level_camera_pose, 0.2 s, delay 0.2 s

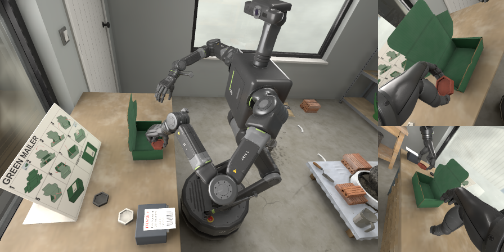R -83 668 992, -17 94 -30, -45 -34 -82, 79, tips 15 0 124, 21 94 125, 4 94 125, -13 93 122, -28 94 107. L -87 690 657, 0 100 0, 89 0 -45, 52, tips 15 -13 124, 24 -80 125, 6 -80 125, -10 -42 56, -22 -41 51. Base. Camera 1624, 6 66 75, 100 -9 0
R479667498483594470455466418079t500500500i500500500m500500500r500500500l500500500 L478673414500600500589500455052t500500500i500500500m500500500r500500500l500500500 B500500500

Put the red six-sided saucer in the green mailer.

Rt501500500m500501500r500501500l500501500 L467676435500600500591500457038t502485498i499507500m500508499r500499500l501501501
